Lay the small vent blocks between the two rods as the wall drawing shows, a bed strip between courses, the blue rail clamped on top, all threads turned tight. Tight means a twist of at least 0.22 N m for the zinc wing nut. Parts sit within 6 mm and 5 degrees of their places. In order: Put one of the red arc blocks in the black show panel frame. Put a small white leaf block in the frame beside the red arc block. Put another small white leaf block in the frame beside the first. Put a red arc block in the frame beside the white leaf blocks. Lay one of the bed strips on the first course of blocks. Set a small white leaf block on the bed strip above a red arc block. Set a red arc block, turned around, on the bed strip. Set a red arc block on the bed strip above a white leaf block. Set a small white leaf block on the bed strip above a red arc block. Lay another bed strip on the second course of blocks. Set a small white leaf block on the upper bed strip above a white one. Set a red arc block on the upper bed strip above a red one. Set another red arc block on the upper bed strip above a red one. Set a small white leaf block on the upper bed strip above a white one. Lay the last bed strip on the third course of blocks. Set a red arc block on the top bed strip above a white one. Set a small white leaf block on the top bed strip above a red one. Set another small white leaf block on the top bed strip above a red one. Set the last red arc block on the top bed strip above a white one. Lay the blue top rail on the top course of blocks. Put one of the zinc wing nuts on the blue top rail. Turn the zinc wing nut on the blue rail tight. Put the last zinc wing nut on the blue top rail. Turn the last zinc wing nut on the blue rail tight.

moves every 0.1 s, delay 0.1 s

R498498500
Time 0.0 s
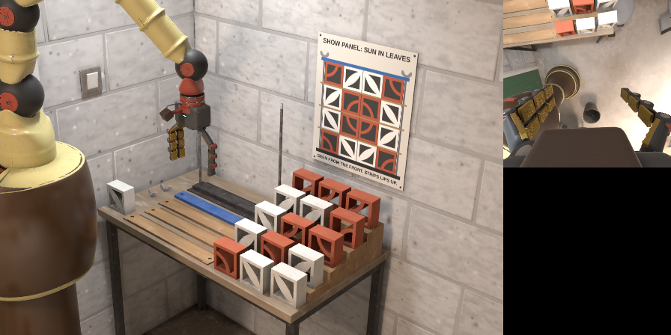C524 R466691679499600500567500426132e390551693

B502499500
B507496500
B514492500
B522488500
B528484500
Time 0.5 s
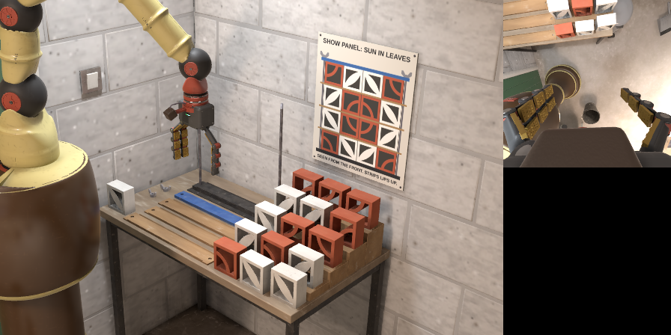C524 R471690680500600500567500426132e397551695

B533481500
B537479500
B540478500
B542477500
B542476500
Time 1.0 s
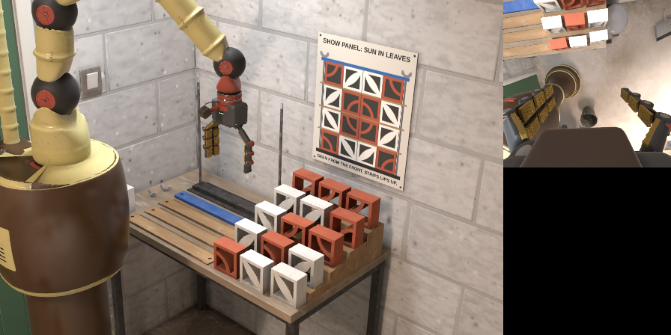C524 R494691685499600500567501426132e418551700

B541477500
B538479500
B534481500
B529484500
B523487500
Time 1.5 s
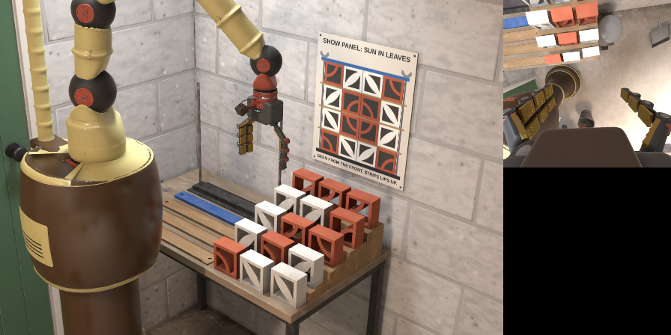C524 R515691690499600500567501426132e439550705

B516491500
B508495500
hold
hold
hold
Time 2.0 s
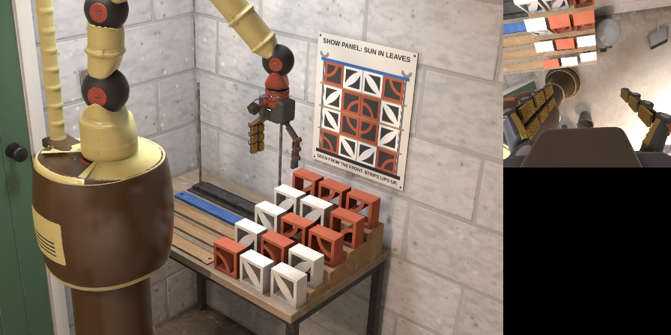C524 R519690690499600500567500426132e443550706

hold
hold
hold
hold
hold
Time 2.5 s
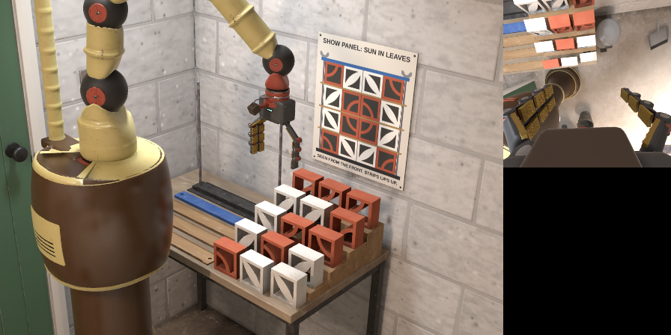C524 R520691691499600500567501426132e444551705

R502502505500503499460
R509508511500507499460
R517515519500513500460
R524521525501518500500
R529525530501521499460
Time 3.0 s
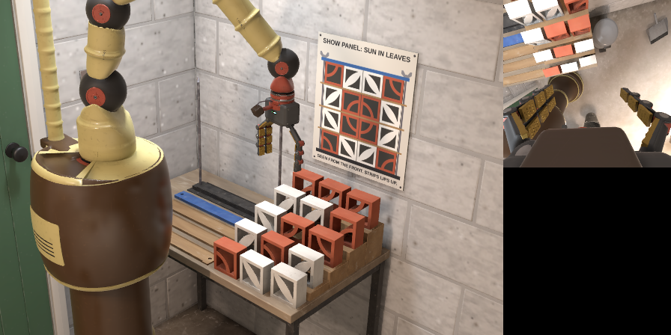C524 R527697698499600500552500415125e453555707

R530527532500522499460
R530527533500523499460
R530527533501523499460
R531526533501523499468
R531526533501524499500
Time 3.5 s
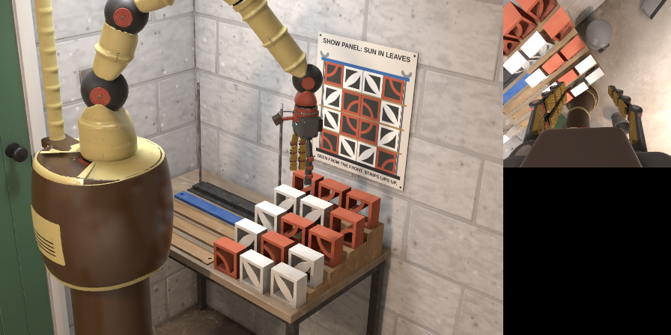C524 R544712715499600500513500401081e471567714

R532527534501524498500
R532527534501524498500
R532527534501523499500
R531526533501523499500
R531527532500524499500
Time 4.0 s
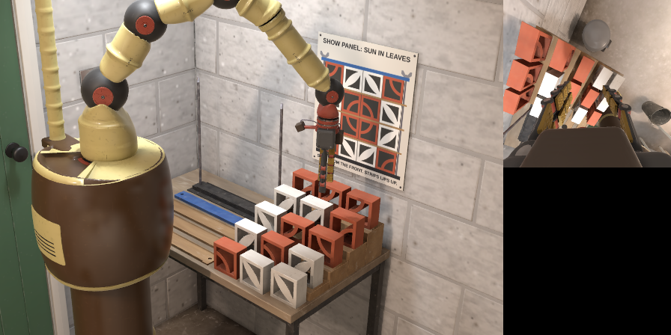C524 R562728732499600500470500405068e487584723

R531528532500523499500
R528530530501521498500
R525530527501519498500
R519528520501515498500
R513526513501510499500
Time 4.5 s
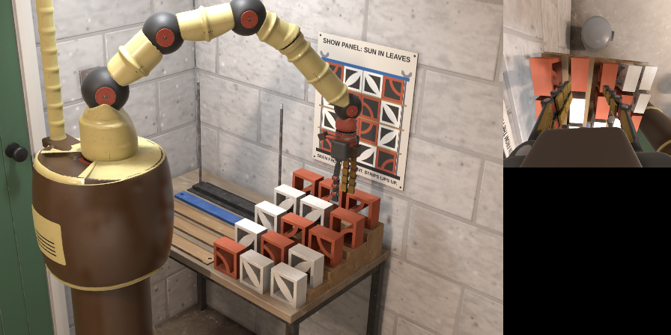C524 R577744747499600500438499422068e499604732

R506520507501506499500
R502514503
R499506500
hold
hold
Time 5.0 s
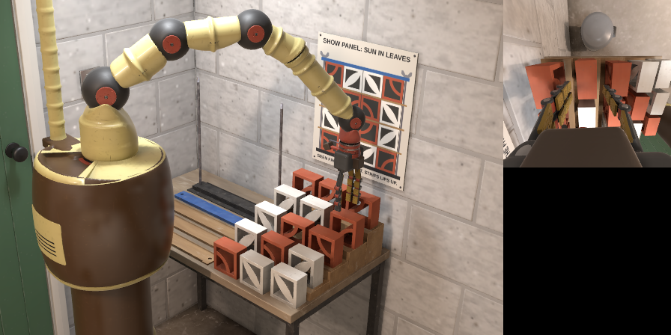C524 R578751748500600501434500425068e502610733

hold
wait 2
R498497500
R497496500
hold
hold
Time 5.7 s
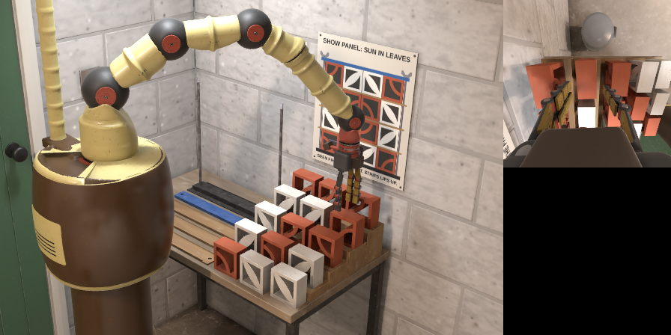C524 R578751748500600501434501425068e502610733

R499498500
hold
R499501500
R500508500
R500516500499500500500
R500523500
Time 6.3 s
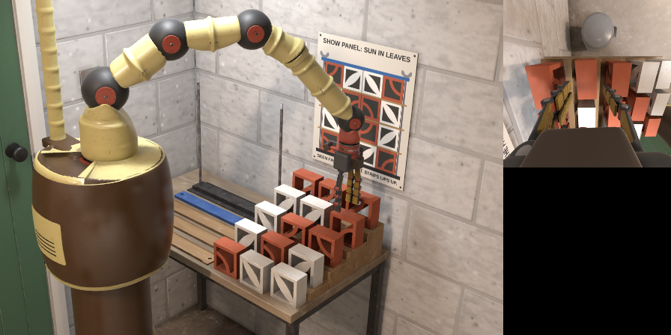C524 R579754748500600501434500425068e503613733

R501523500
R499518500
R499509500
R498502500
hold
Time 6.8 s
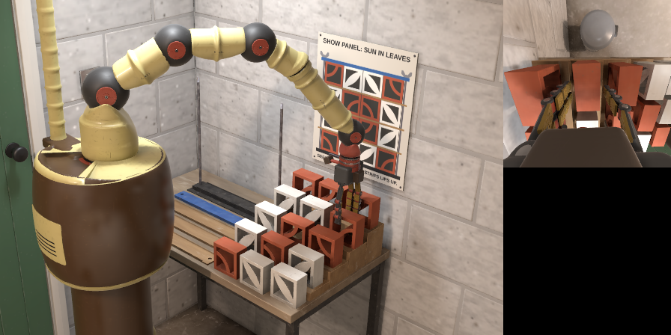C524 R579764748500600500434500425068e505620734

hold
R499498500499500500471
hold
hold
hold
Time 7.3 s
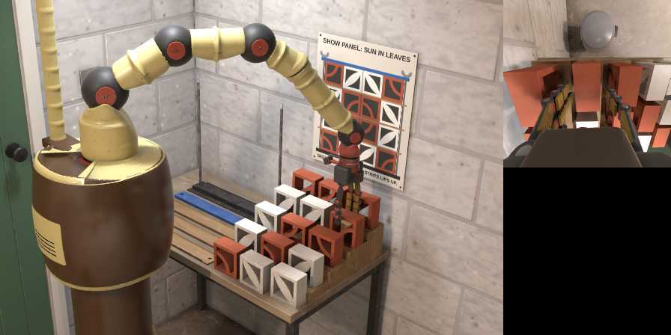C524 R579764748500600499434499425067e505620734

hold
hold
hold
hold
hold
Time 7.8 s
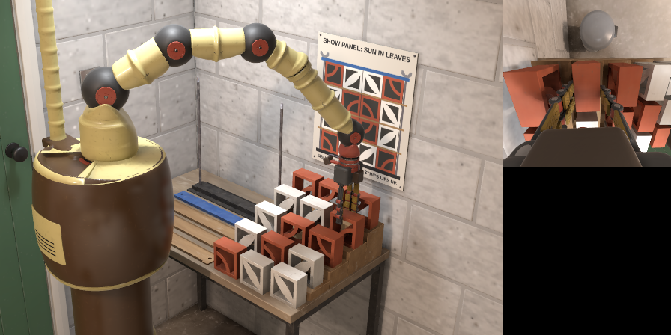C524 R579764748500600499434499425049e505620734

hold
R499495500
R499489500
R499478500
R499465498
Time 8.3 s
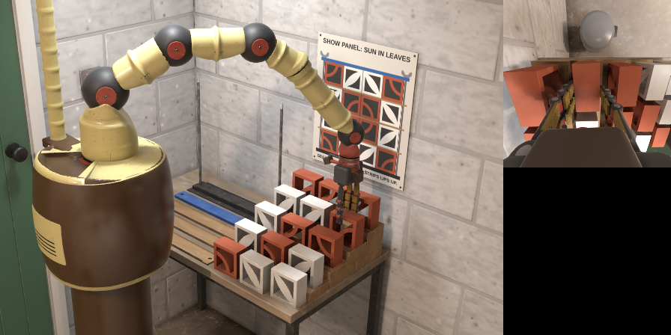C524 R579762748499600499434499425048e504618734

R497453497500501499500
R493447497
R489447500500502500500
R484455505
R476464513
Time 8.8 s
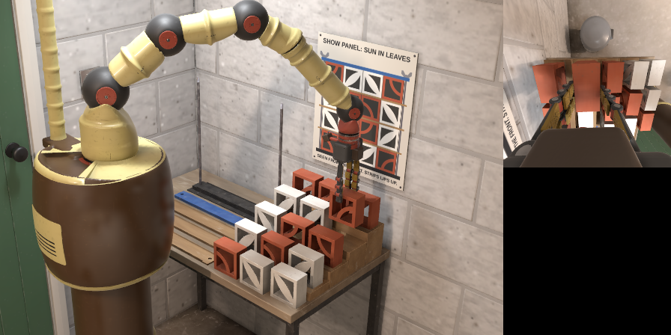C524 R576739747501600499432500427048e496598733

R466473523
R458480529500501500500
R454486532
R453491532
R454495533
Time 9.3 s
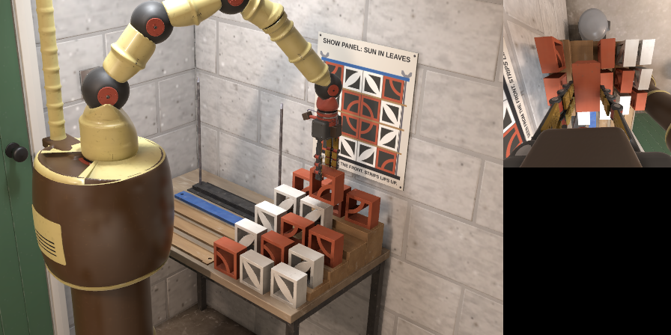C524 R557729761501600499431500427048e483584740

R455497534
R455498534500500501500
R455499534
R455500535
R455501536
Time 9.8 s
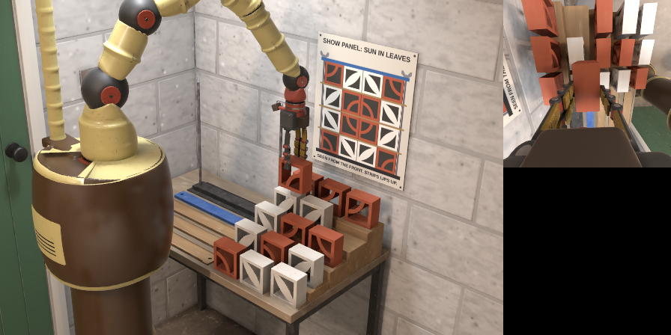C524 R534729779501600499431500427048e472578750

R456502536
R458505537
R459509537
R462515537
R468521538
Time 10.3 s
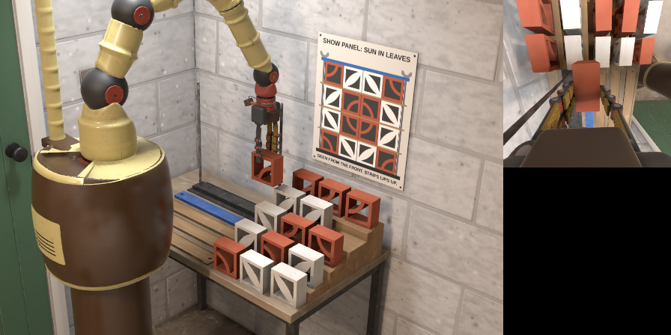C524 R512734799501600499431499427048e463579763

R475527538
R484533537
R495537535
R506540533
R515540528
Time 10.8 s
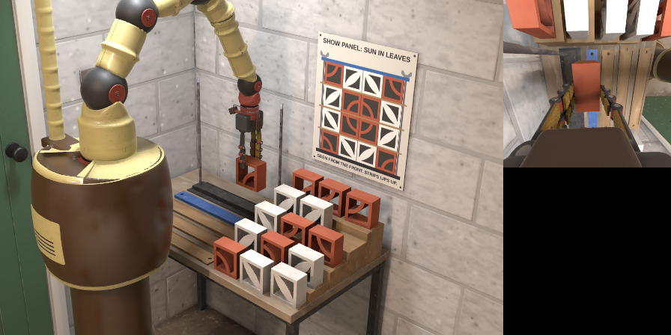C524 R503751819500600498431499427048e464596780

R522540520
R525536513
R522531506501501499500
R516525502
R509518500
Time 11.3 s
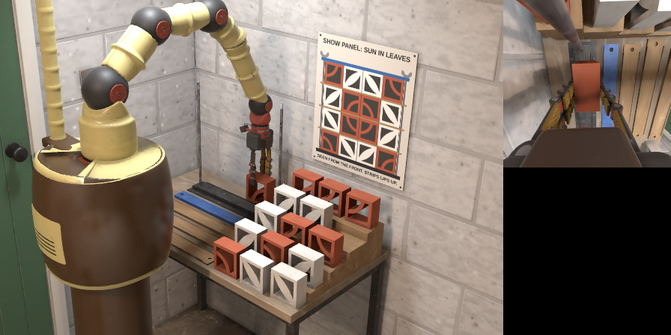C524 R514772828500600498431499428048e473616786

R504510499
R501503498
hold
hold
R501497499
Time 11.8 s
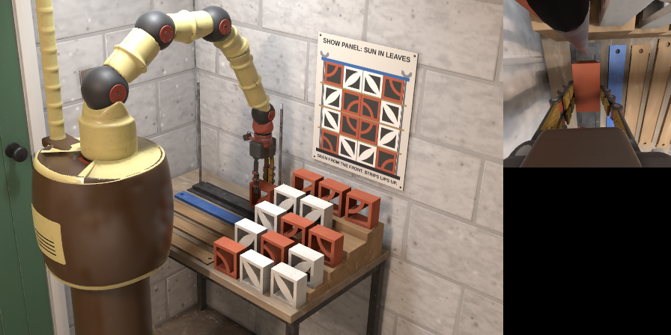C524 R515777828500600499431499428048e473620786

R502498498
R504499496
R506500494
R507501494
R506502494
